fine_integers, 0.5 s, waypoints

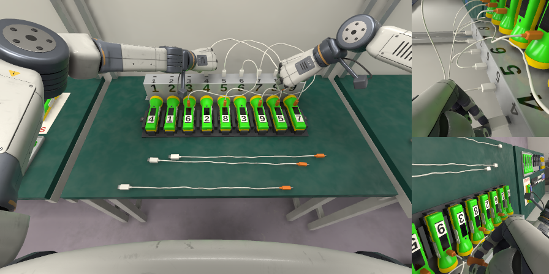R 611 -255 200, 56 -1 -83, -34 91 -24, 0, tips 15 36 125, 16 59 126, 7 45 63, -10 43 56, -22 42 51. L 774 -2 157, 78 0 -63, -6 100 -8, 0, tips 15 -37 124, 16 -54 125, 6 -43 74, -10 -40 66, -22 -39 59. Base. Head 0 55. Camera 122 0 604, 57 0 -82, 0 -100 0
61084,-25481,20031,-5393,24968,-1775,37,1509,3647,12454,1566,5873,12559,678,4496,6318,-1040,4305,5591,-2202,4191,5131,77374,-192,15676,-1052,22472,-568,0,1485,-3657,12392,1634,-5380,12521,631,-4323,7371,-1000,-4039,6568,-2160,-3916,5927,0,0,0,6,9612

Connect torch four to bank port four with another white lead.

61127,-25492,20000,-5394,24969,-1774,0,1558,4639,12158,1678,4962,12256,674,4501,6315,-1013,4252,5600,-2150,4150,5139,77313,-2,14837,-1059,22472,-566,0,1659,-5021,11991,1925,-4075,12027,655,-4327,6822,-988,-4033,6044,-2005,-3916,5464,3,6,1,2,9611
